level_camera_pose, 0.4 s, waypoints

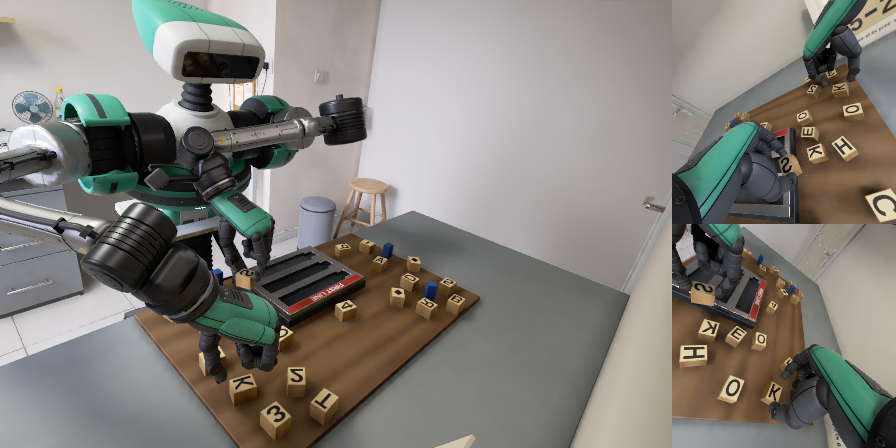R -80 370 360, 0 100 0, 89 0 46, 23, tips 15 20 124, 15 73 125, 6 44 74, -10 40 66, -21 39 60. L -117 352 552, 3 100 -2, -92 4 38, 13, tips 15 -28 124, 15 -67 125, 7 -44 69, -10 -40 62, -21 -39 56. Base. Camera 429, 4 41 91, 99 -10 0
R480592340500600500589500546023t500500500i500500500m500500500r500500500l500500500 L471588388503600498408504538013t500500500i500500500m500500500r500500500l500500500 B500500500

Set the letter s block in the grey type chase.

R480592340499600500589501547022i501500500m500500501r500499499 L487586386509599490425513565000t501483496i502514496m500500495r500499495l500499497
